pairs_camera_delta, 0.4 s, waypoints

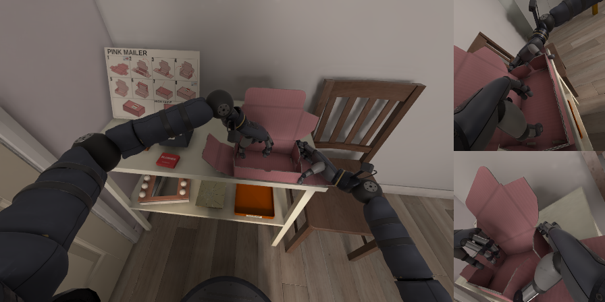R 230 35 614, -97 4 23, 11 -79 61, 96, tips 19 -36 106, 21 130 106, 4 131 108, -12 131 104, -30 124 84. L 92 10 592, 2 68 73, -99 13 -9, 57, tips 16 -11 124, 24 -82 125, 6 -85 126, -10 -40 66, -21 -39 59. Base. Head 6 47. Camera 1272, 0 -68 -73

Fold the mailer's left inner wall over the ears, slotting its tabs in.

R: position x=-2 y=+4 z=+4 rotation rx=-1.0 ry=-1.6 rz=+1.4 thumb thumb_x=-2 thumb_y=+1 thumb_z=+1 index index_x=+1 index_y=-2 index_z=+1 middle middle_x=+0 middle_y=+0 middle_z=+0 ring ring_x=+0 ring_y=+0 ring_z=+0 little little_x=-1 little_y=+3 little_z=-4 | L: position x=-73 y=-38 z=-27 rotation rx=+0.0 ry=+6.3 rz=+3.6 grip=-1 thumb thumb_x=-1 thumb_y=+0 thumb_z=+0 index index_x=+0 index_y=+0 index_z=+0 middle middle_x=+0 middle_y=+2 middle_z=-1 ring ring_x=+0 ring_y=+0 ring_z=+0 little little_x=+0 little_y=+0 little_z=+0 | head pan=-0.1 tilt=+0.0
